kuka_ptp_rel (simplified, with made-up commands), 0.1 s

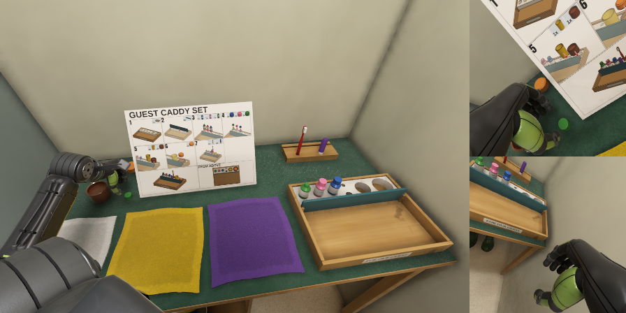R joints 3 54 24 125 64 -94 5, 385 -380 196, 0 -2 -100, 97 24 -1, 42, tips 15 18 124, 21 75 125, 4 75 125, -12 76 122, -28 78 109. L joints -26 39 47 110 38 -75 17, 297 595 68, 0 0 -100, -79 -62 -1, 36, tips 15 -21 124, 21 -72 125, 4 -72 125, -12 -73 122, -28 -75 109. Torso joints 433. Base. Head 30 42. Camera 92 42 608, 64 37 -67, 50 -87 0

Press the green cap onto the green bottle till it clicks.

R: GRIP(42.3)
L: PTP_REL {A1 -0.02, A2 -0.05, A3 -0.02, A4 -0.03, A5 -0.02, A6 0.08, A7 -0.03}
L: GRIP(35.6)
